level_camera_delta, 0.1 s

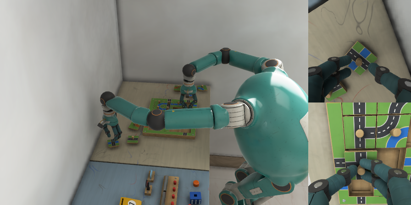R 171 1150 1650, 1 100 0, -99 1 11, 3, tips 0 -11 145, 12 8 147, -12 9 147. L -243 1151 1385, 0 100 -1, -78 1 62, 27, tips 0 23 146, 12 -21 147, -12 -22 146. Base. Camera 1199, -1 56 83, 100 2 0

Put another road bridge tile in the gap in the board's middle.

R500500500500500500497t500502499i500498499m500498499 L500500500500500500493t500495500i500505500m500504500 B500500500
